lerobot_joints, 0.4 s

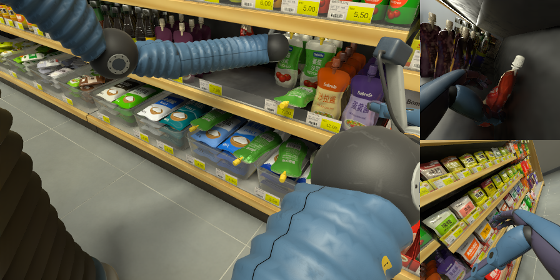R joints 30 24 -35 106 3 -32 110, 797 -17 657, 45 86 -26, 89 -46 0, 116, tips 15 -27 139, 23 111 142, 6 111 142, -11 111 137. L joints 40 16 12 53 115 90 -13, 752 786 486, 30 86 -41, 94 -34 -3, 79, tips 15 -12 145, 23 -106 142, 6 -106 142, -10 -110 138. Torso joints 209. Camera 468 -317 866, 10 81 -58, 99 -13 -2
{"right_j1.pos": 30.0, "right_j2.pos": 24.4, "right_j3.pos": -35.1, "right_j4.pos": 105.8, "right_j5.pos": 2.8, "right_j6.pos": -32.0, "right_j7.pos": 109.8, "right_grip.pos": 100, "right_thumb_x.pos": 15.0, "right_thumb_y.pos": -27.0, "right_thumb_z.pos": 138.7, "right_index_x.pos": 23.0, "right_index_y.pos": 110.7, "right_index_z.pos": 142.2, "right_middle_x.pos": 6.1, "right_middle_y.pos": 111.0, "right_middle_z.pos": 142.1, "right_ring_x.pos": -10.5, "right_ring_y.pos": 111.5, "right_ring_z.pos": 137.5, "left_j1.pos": 40.5, "left_j2.pos": 16.4, "left_j3.pos": 11.9, "left_j4.pos": 53.2, "left_j5.pos": 115.5, "left_j6.pos": 89.6, "left_j7.pos": -12.6, "left_grip.pos": 68, "left_thumb_x.pos": 15.0, "left_thumb_y.pos": -12.3, "left_thumb_z.pos": 144.7, "left_index_x.pos": 23.0, "left_index_y.pos": -106.1, "left_index_z.pos": 142.3, "left_middle_x.pos": 5.9, "left_middle_y.pos": -106.3, "left_middle_z.pos": 141.7, "left_ring_x.pos": -10.2, "left_ring_y.pos": -109.6, "left_ring_z.pos": 137.8, "t1.pos": 209.2}

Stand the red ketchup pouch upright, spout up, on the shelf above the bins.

{"right_j1.pos": 30.0, "right_j2.pos": 24.4, "right_j3.pos": -35.1, "right_j4.pos": 105.8, "right_j5.pos": 2.8, "right_j6.pos": -32.0, "right_j7.pos": 109.8, "right_grip.pos": 100, "right_thumb_x.pos": 15.0, "right_thumb_y.pos": -27.0, "right_thumb_z.pos": 138.7, "right_index_x.pos": 23.1, "right_index_y.pos": 110.7, "right_index_z.pos": 142.2, "right_middle_x.pos": 6.1, "right_middle_y.pos": 110.9, "right_middle_z.pos": 142.1, "right_ring_x.pos": -10.6, "right_ring_y.pos": 111.5, "right_ring_z.pos": 137.5, "left_j1.pos": 40.4, "left_j2.pos": 16.5, "left_j3.pos": 11.9, "left_j4.pos": 53.2, "left_j5.pos": 115.6, "left_j6.pos": 89.0, "left_j7.pos": -12.8, "left_grip.pos": 67, "left_thumb_x.pos": 14.9, "left_thumb_y.pos": -12.4, "left_thumb_z.pos": 144.2, "left_index_x.pos": 22.9, "left_index_y.pos": -106.7, "left_index_z.pos": 142.3, "left_middle_x.pos": 5.9, "left_middle_y.pos": -106.4, "left_middle_z.pos": 141.7, "left_ring_x.pos": -10.2, "left_ring_y.pos": -109.7, "left_ring_z.pos": 137.8, "t1.pos": 209.2}
